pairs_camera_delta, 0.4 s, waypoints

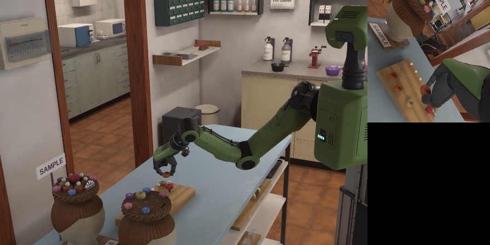R -67 189 1652, 11 80 59, -98 -1 19, 12, tips 15 28 124, 16 65 125, 6 44 64, -10 42 56. Base. Camera 1734, -3 -94 -33

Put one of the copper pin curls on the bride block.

position x=-18 y=-34 z=-120 rotation rx=-0.9 ry=-21.7 rz=-6.8 grip=-12 thumb thumb_x=+1 thumb_y=+10 thumb_z=-3 index index_x=+1 index_y=-10 index_z=-3 middle middle_x=+0 middle_y=+1 middle_z=-1 ring ring_x=-1 ring_y=+2 ring_z=-1 | base forward=+0 left=+0 turn_left=+0.0
